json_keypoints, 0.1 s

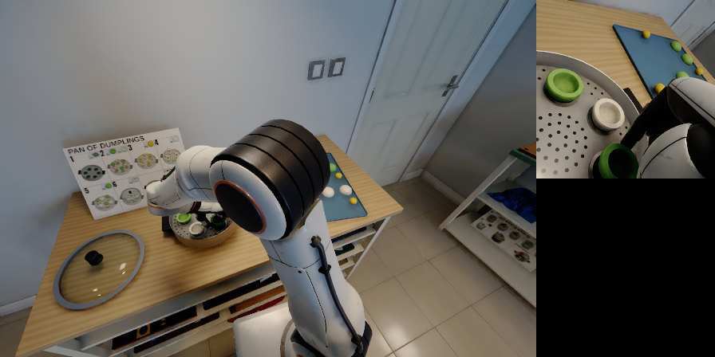R 524 181 78, 0 0 -100, 56 -83 0, 29, tips 21 31 176, 21 101 177, 9 62 97, -14 58 86, -30 57 78. Base. Camera 20 134 748, 69 -21 -70, -29 -96 0
{"arm": {"points": [524.9, 181.1, 198.4, 510.7, 201.1, 78.5, 537.9, 160.8, 78.4], "thumb": [21.3, 31.1, 175.8], "index": [21.4, 100.5, 177.5], "middle": [8.8, 61.7, 97.1], "ring": [-14.2, 58.4, 86.0], "little": [-30.2, 56.8, 78.3]}, "base": [0.0, 0.0, 0.000]}

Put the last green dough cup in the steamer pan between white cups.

{"arm": {"points": [525.1, 181.1, 185.5, 512.2, 199.9, 65.5, 537.6, 162.4, 65.5], "thumb": [21.0, 32.6, 175.7], "index": [21.4, 98.6, 177.3], "middle": [8.7, 61.7, 97.1], "ring": [-14.7, 58.1, 86.1], "little": [-29.5, 56.7, 78.3]}, "base": [0.2, -0.2, 0.000]}
